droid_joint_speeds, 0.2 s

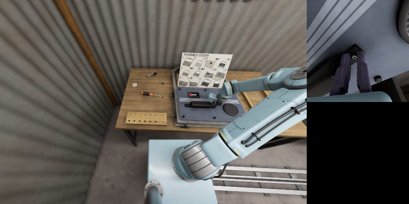R joints 64 46 38 115 -60 42 -152, 431 -277 96, 0 0 -100, -54 -84 0, 13. Torso joints 564. Base. Head 0 55. Camera 12 185 741, 57 0 -82, 0 -100 0

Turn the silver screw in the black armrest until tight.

[0.10, 0.06, 0.14, 0.02, -0.19, 0.04, -0.22, 0.82, 0.003, 0.000, 0.000, 0.00, 0.00, 0.00]
